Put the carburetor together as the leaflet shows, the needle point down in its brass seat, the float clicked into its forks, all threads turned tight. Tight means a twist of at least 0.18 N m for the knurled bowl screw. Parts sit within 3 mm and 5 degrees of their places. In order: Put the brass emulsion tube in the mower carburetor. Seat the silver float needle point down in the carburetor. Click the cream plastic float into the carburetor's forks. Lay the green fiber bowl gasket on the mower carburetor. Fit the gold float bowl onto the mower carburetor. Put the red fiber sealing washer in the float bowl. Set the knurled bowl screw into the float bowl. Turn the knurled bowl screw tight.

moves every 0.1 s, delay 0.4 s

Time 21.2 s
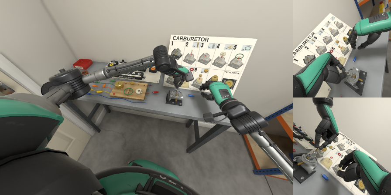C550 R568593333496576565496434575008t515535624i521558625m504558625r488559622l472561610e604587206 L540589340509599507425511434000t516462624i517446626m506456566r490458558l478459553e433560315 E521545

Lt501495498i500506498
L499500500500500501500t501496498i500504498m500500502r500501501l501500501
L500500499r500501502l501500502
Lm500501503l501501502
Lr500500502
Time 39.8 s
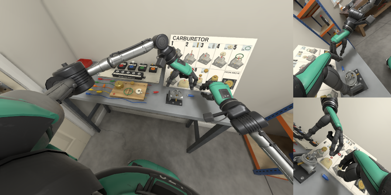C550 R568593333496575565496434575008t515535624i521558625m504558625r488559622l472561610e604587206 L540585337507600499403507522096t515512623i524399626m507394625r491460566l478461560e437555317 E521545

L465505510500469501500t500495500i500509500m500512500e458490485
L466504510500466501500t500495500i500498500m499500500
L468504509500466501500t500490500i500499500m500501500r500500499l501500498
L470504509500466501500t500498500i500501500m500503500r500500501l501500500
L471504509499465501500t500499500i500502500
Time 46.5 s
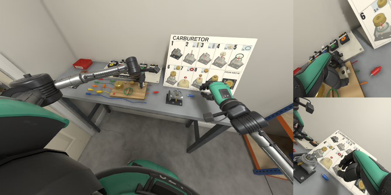C550 R568593333496576565496434575008t515535624i521558625m504558625r488559622l472561610e604587206 L491606366500600502492502400037t515482625i524431626m506430626r490460561l479461555e410557305 E521545

L540488479499536499500t501491499r500499499
L539492478499537500500i499505499m500505498l500499499
L539492479500537500500t501490498r500499498
L539493479500537499500l500499498
L539493479499537499500r500499498
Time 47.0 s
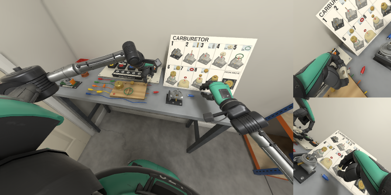C550 R568593333496575565496434575008t515535624i521558625m504558625r488559622l472561610e604587206 L503592359501600502447502415037t515482624i524431625m506430626r490459559l478460553e409551307 E521545

L540493478500536499500t501490499
L538494479500532500500
L535496481500527500500
L528502484500521500500e527501507
L519509489500513499500
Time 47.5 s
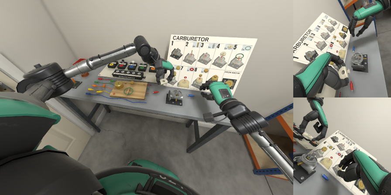C550 R568593333496575565496434575008t515535624i521558625m504558625r488559622l472561610e604587206 L524588348502600501405502468037t515482624i524431625m506430625r490458556l478458551e420552312 E521545

L510511495500506499500
L503509498t500493499i499504499m500503499
L500505500r500500501l501500501
Lr500500502l501501502
L500501500t501492499i500503500
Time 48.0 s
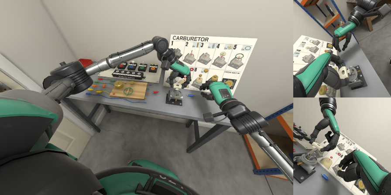C550 R568593333496575565496434575008t515535624i521558625m504558625r488559622l472561610e604587206 L539588340502600500400502505037t515482624i524431625m506430625r490457556l478458551e435554317 E521545

hold
hold
hold
L501502499
L503505499500499500500
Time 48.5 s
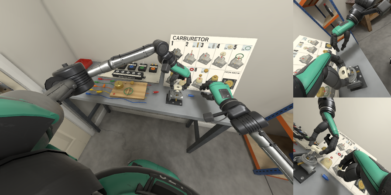C550 R568593333496575565496434575008t515535624i521558625m504558625r488559622l472561610e604587206 L540591340503600500400503507037t515483624i524431626m507430625r490458558l479459553e436555317 E521545

L503508499
L501508499
L500508500
L500508500
L500506500
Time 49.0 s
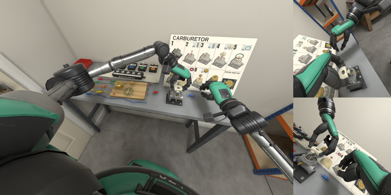C550 R568593333496575565496434575008t515535624i521558625m504558625r488559622l472561610e604587206 L541593339503600500400503506037t515482624i524431626m507430625r490458558l479459553e437556317 E521545

L500504500
hold
hold
Lt501491499i499504499m500504499
Lt501490499i499505499l500500499
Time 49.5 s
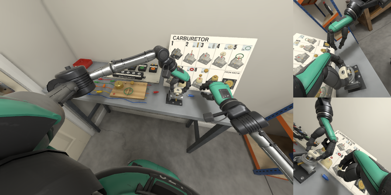C550 R568593333496575565496434575008t515535624i521558625m504558625r488559622l472561610e604587206 L541596339503600500400503506037t515483624i524431626m507430625r490458558l479459553e437558316 E521545

Lm500505499r499500499l500499499
Lr499499498
Lt501492499i499503499m500503499
Lt500497500i500501500m500501500r501500500
Lt500501500i500499500m500499500r501501501l500501501
Lt500501500i500499500m500498500
Lt500502500i500498500m500498500
Lt500502500i500497500m500497500
Lt500505500i500493500m500493500r500500502l501500501
Lt500504500i500491500m500493500r500502503l500500502
Lt500501500i500494500r500503504
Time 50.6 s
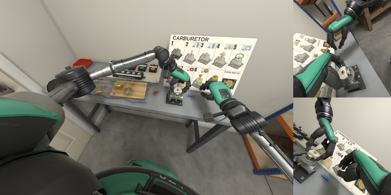C550 R568593333496575565496434575008t515535624i521558625m504558625r488559622l472561610e604587206 L541597339503600500400503506040t515484624i524430626m507429625r491458558l478459552e437558316 E521545

Lt500498500r500502504l501502503
L499499500r500500502l501502503
L499496500r500500502l501501503
L499493500r500500502l500500502
L499492500l500500502
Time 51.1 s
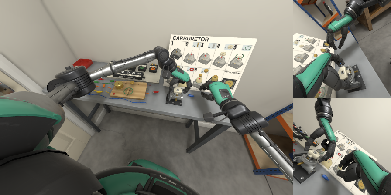C550 R568593333496575565496434575008t515535624i521558625m504558625r488559622l472561610e604587206 L541597339503600500400503506052t515488625i524421626m507421625r491460561l478459554e437558316 E521545

L498492500r499500502
L498493500r499499501l500500501
L498495500r500499501l500500501
hold
hold
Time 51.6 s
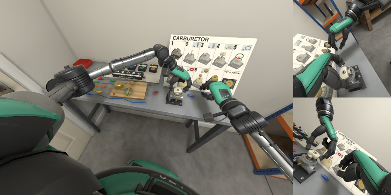C550 R568593333496575565496434575008t515535624i521558625m504558625r488559622l472561610e604587206 L540594339503600500400503506050t515486625i524421626m507421625r491460565l479461558e436557316 E521545

hold
Lt500494500i500506500m500506500
Lt500489500i500512500m500511500
L500500500t500488500i500513500m500512500
Lt500489500i500512500m500512500
Lt500491500m500506500
Lt500496500m500505500
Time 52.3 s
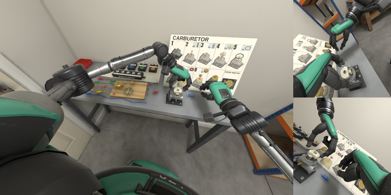C550 R568593333496575565496434575008t515535624i521558625m504558625r488559622l472561610e604587206 L540593339503600500400503506050t515486625i524421626m507421625r490460566l479461560e436556316 E521545

Lt500500499m500501499
Lt501495499i499503499m500504499r500500499l500500499
Lt500498500i500500499m500501500r499500500l501500500
L499499500i500499500
L499500500r500500501
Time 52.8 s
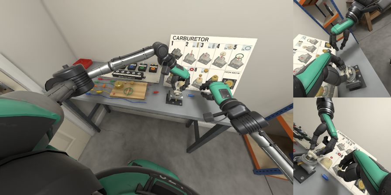C550 R568593333496575565496434575008t515535624i521558625m504558625r488559622l472561610e604587206 L540593339503600500400503506017t515470625i524438626m507437626r490460566l479461560e436556316 E521545

L499502500
L499505500
L500506500
L500508500
L500510500i500501500
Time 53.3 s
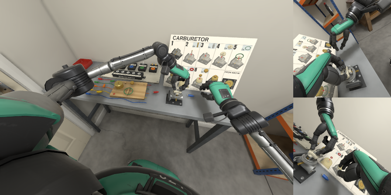C550 R568593333496575565496434575008t515535624i521558625m504558625r488559622l472561610e604587206 L539593339503600500400503506014t515468624i524438625m507439625r490460566l479461560e436556316 E521545

L499512500
L499514500m500499500
L500517500
L500519500
L499520500
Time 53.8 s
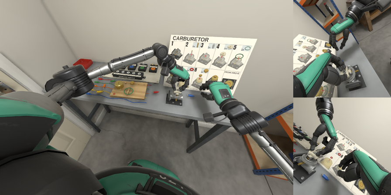C550 R568593334496575566496434575008t515535624i521558625m504558625r488559622l472561610e604587207 L540594340503600500400503506015t515469624i524439625m507439625r490460566l479461560e436557317 E521545

hold
L500518501t501499500
L500514500
L499508500
L499503500
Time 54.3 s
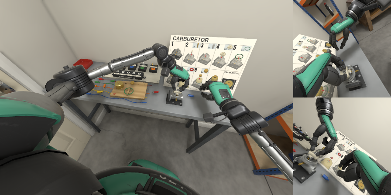C550 R568593334496575566496434575008t515535624i521558625m504558625r488559622l472561610e605587207 L540594340504600501400503506015t515469624i524439626m507438625r490460566l479461560e436557317 E521545

L500498500t501498500i500500499
L500495500
L500494500t500499501
L500496499t500501500i500500501
L500498500i500500501
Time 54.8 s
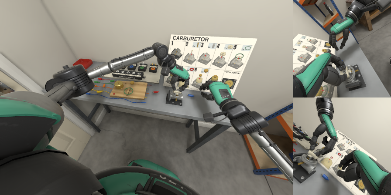C550 R568593333496576565496434575008t515535624i521558625m504558625r488559622l472561610e604587206 L539593339502600500400502506015t515468624i524438626m507438625r490460566l479461560e436557316 E521545

hold
L500499500
hold
hold
hold
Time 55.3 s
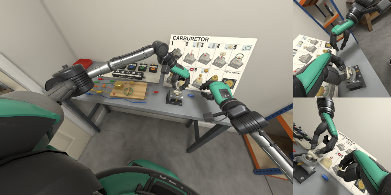C550 R568593333496575566496434575008t515535624i521558625m504558625r488559622l472561610e604587206 L539592339503600500400503506014t515467624i524439626m507438625r490460566l479461560e436556316 E521545

hold
hold
L499491500t500503500i500497500m500497500e499493502
L495483501t500509500i500491500m500491500
L484483503t500514500i500486500m500486500
